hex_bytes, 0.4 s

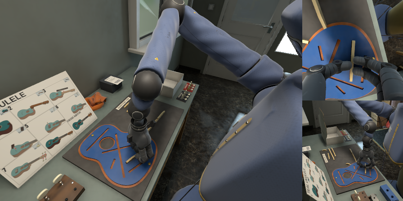R -22 590 367, 0 100 -1, 63 -1 -78, 1, tips 0 -13 159, 15 10 160, -15 10 160. Base. Camera 625, 3 62 79, 100 -6 0

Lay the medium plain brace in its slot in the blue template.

7F07EE819818816800FFF800800800800800800800800800800800800
